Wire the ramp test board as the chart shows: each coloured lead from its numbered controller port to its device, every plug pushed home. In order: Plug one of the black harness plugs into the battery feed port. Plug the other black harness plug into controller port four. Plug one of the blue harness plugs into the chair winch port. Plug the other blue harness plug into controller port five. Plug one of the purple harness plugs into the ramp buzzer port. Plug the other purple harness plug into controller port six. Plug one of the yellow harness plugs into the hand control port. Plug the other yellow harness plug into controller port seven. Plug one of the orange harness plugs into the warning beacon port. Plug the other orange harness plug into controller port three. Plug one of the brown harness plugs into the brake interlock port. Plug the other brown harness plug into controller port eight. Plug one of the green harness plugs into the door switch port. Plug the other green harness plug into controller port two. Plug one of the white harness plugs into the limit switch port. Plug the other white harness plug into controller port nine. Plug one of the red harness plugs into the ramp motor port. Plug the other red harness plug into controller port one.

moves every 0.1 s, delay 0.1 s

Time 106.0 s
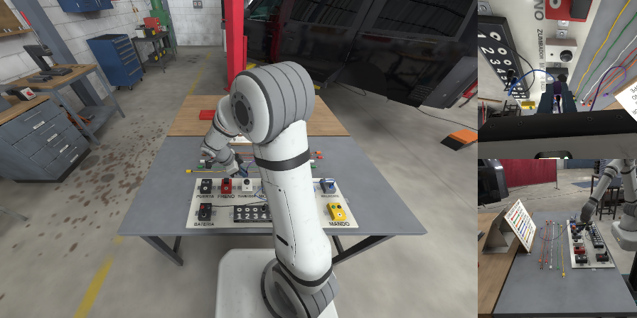C547 R507647361553584509484500599013e510529302 E500546

R503525496500500500500
R502512498
hold
hold
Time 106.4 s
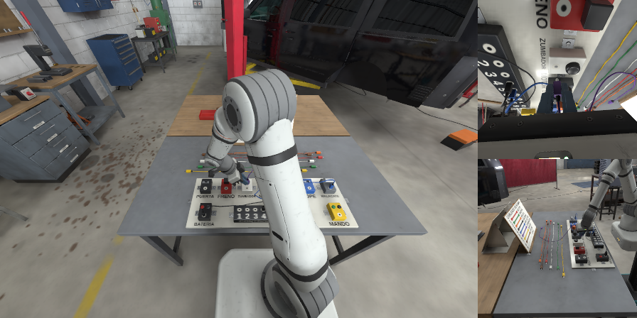C547 R508657360553584509484500599013e507533307 E500546

hold
R499507500
R499514500
R499518500
R499518500
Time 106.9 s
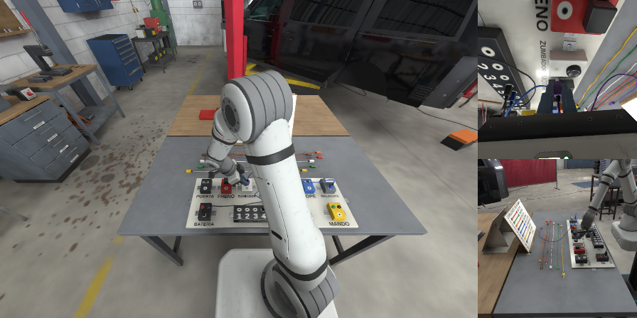C547 R508659360553584509484500599013e506534309 E500546

R500515499
R500512500
R500510500
R500510500
